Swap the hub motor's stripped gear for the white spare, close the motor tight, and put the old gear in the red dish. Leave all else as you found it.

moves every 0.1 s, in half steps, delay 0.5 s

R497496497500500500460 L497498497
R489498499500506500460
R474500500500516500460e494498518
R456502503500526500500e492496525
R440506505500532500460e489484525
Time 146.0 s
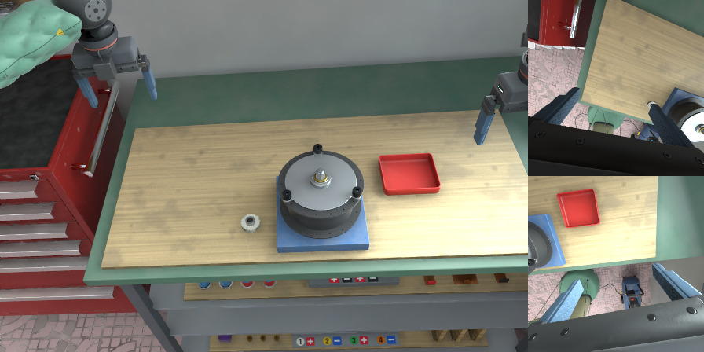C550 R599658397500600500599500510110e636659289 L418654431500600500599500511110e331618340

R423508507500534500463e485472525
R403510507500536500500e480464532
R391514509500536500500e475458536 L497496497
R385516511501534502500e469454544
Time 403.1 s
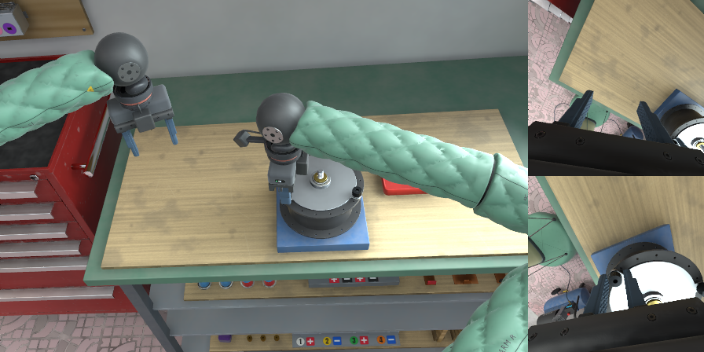C550 R498696398500600500506500600025e608657340 L432673415500600500594500533070e326631345

R497498497500392500500
R499496498500392500500e495516512
R499496498500390500500
R497496497500390500500
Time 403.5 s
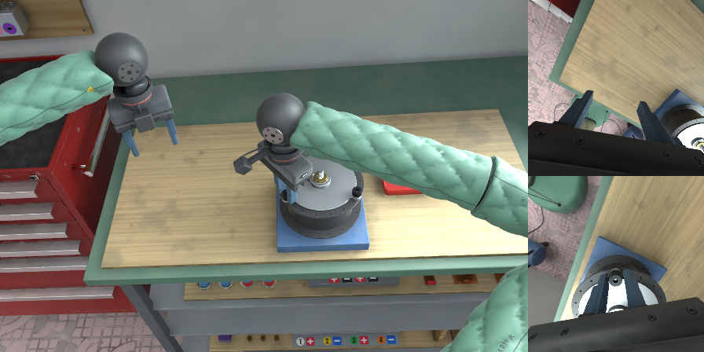C550 R498696398500600500438500578025e609660341 L432673415500600500594500533070e326631345

R497498497500406500475e496518511
R499496498501486502500
R497496497500566500500
R499498498502600499500e496488501
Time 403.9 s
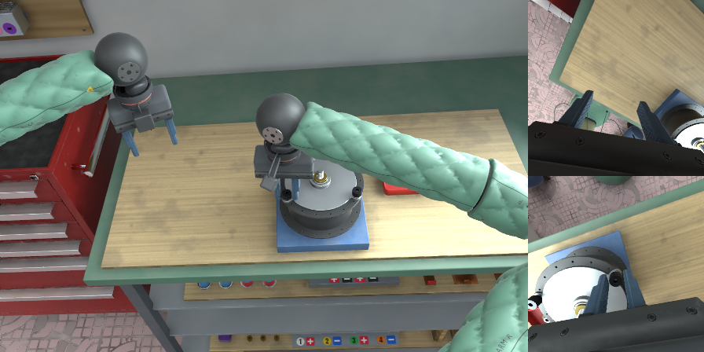C550 R498696398500600500400500499025e608663343 L432672415500600500594500533070e326631345

R499498498502606499500
R499498498500610500500e494484499
R499498498500608500500
R497498497500608500500
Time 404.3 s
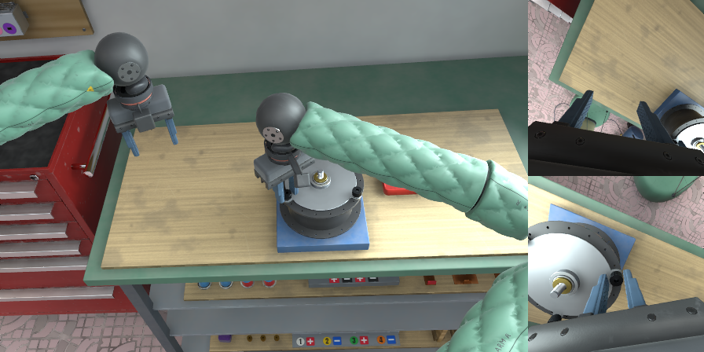C550 R498696398500600500414500448019e608666343 L432673415500600500594500533070e326630345

R497498497500606500500e494488502
R497498497500608500500
R497498497500606500500e497488500
R499498498500608500500
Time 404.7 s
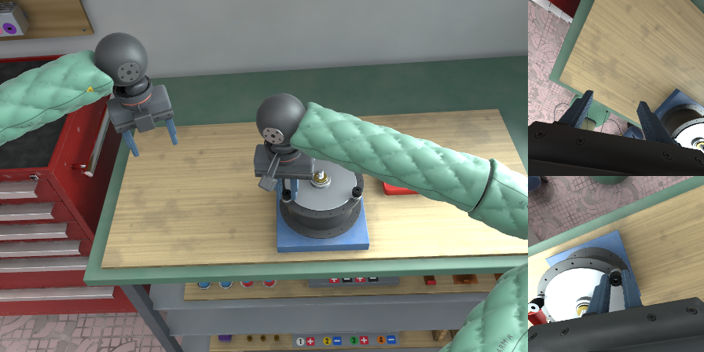C550 R498696398500600500403500524019e609662342 L432673415500600500594500533070e326631345

R497498500500608500500e493484501
R497498500500608500500
R497498500500608500500e494488502
R497498500500608500500
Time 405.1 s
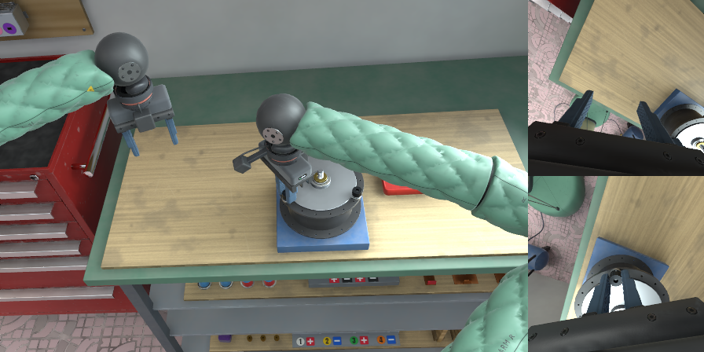C550 R498696398500600500443500582019e609659341 L432672415500600500594500533070e326631345

R497498500500608500500e494482499
R497498500500608500500
R497498500500606500500e493484501
R497498500500606500500
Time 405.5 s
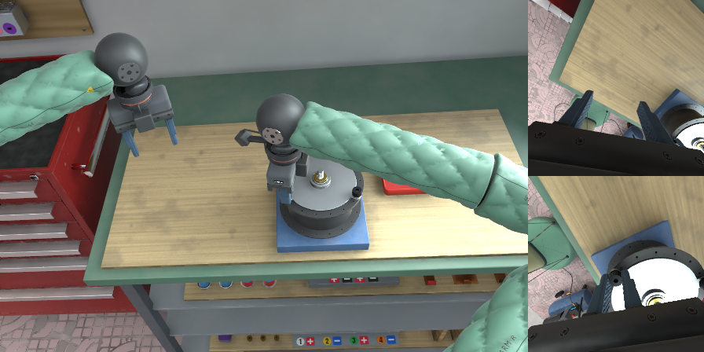C550 R498696397500600500521500598019e608655339 L432672415500600500594500533070e327631345

R497498500500608500500e493484501
R498498501500606500500
R498498501502606499500e492480499
R500498500502608499500
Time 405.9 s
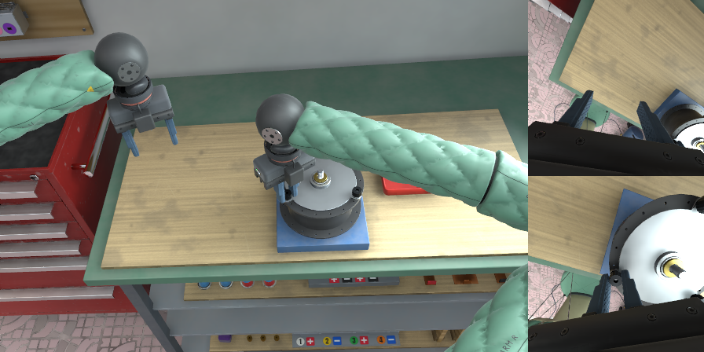C550 R498696397500600500591500541019e608651338 L432672415500600500594500533070e327631346

R500498500502606499500e492480499
R500498500502606499500
R500498500502594499510
R500498500502518499506e492496506
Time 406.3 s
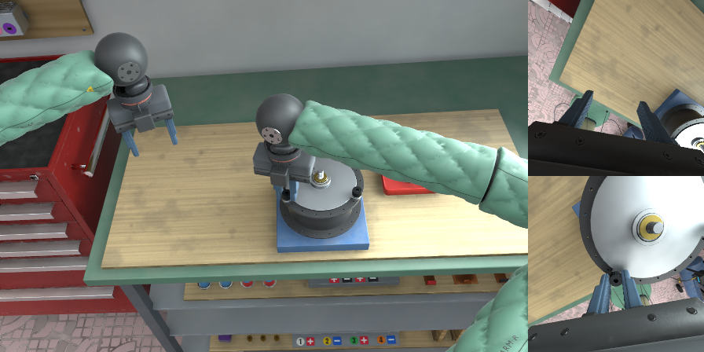C550 R498696397500600500596500472019e608647336 L432672415500600500594500533070e327631346

R500498500502436499500
R497496497500400500500e496522517
R497496497500392500500
R497494497502390499500e497524518
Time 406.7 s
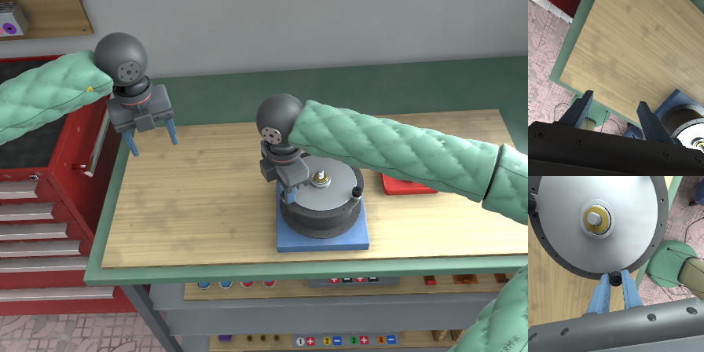C550 R498696397500600500545500411019e607643334 L432672415500600500594500533070e327631346

R497496497502392499500
R497496497500390500500e496520517
R499498498499390498500
R499496498500394500500e496518514
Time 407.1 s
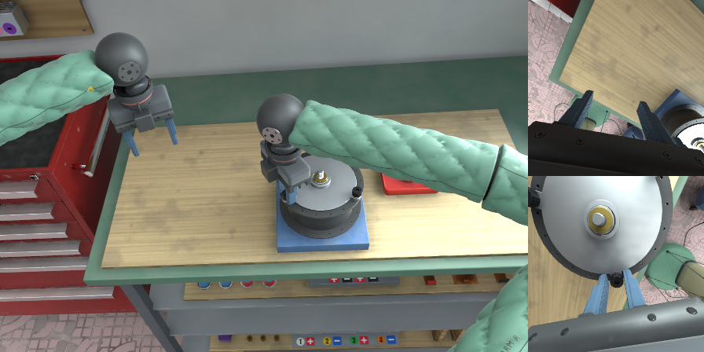C550 R498696398500600500549500413025e607644335 L432673415500600500594500533070e327631345

R497498497500392500500
R497496497500394500500
R497498497500392500500e497524515
R499498498500392500500
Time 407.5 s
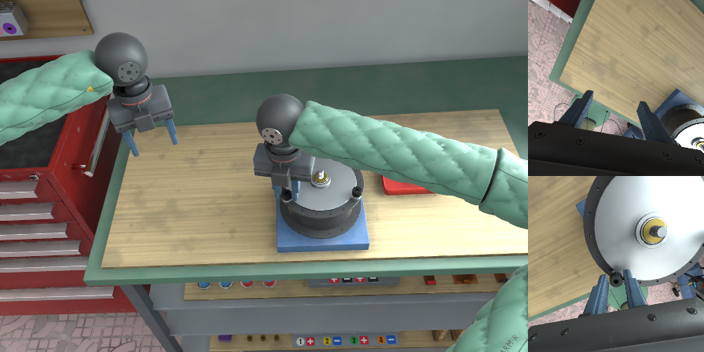C550 R498696398500600500599500488025e608649337 L432672415500600500594500533070e326631345

R500496497500394500500e495516512
R499498498500390500500
R497496497502392499500
R497498497500392500500e496520514
